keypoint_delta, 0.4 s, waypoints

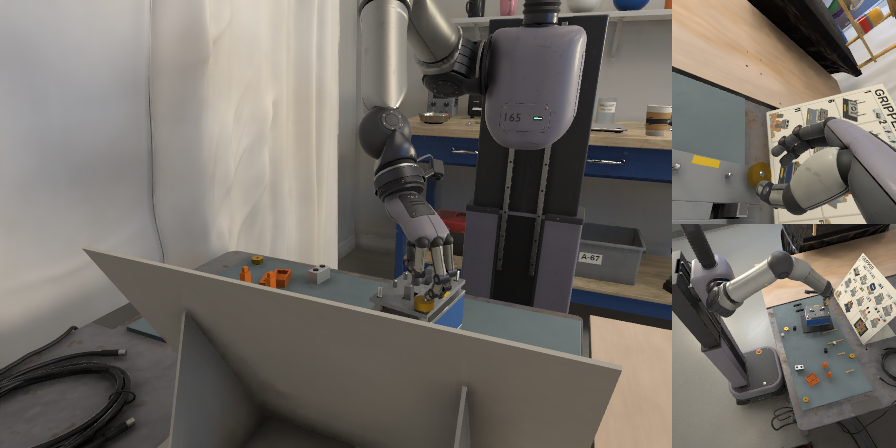R 112 256 549, -1 100 -1, 40 0 -92, 27, tips 13 19 104, 20 59 105, 5 59 105, -8 33 55. Base. Camera 1146, 0 31 95, 100 0 0

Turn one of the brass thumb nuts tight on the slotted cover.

R499512500477499470522500533t500500500i500500500m500500500r500500500 B500500500
